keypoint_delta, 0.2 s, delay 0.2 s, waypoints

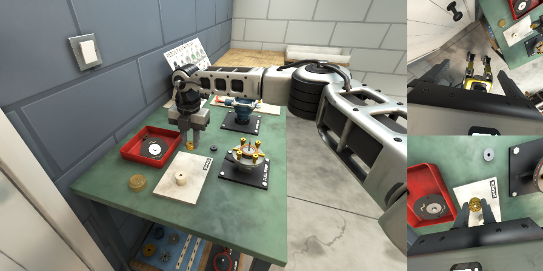R -42 374 474, 0 100 0, 94 0 -33, 27. L -267 3 163, 0 100 0, 91 0 42, 110. Base. Head -25 36. Camera 460, 0 59 81, 100 0 0

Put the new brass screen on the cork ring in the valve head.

R510440500504500499496500501 L499499499 B500500500 E502498
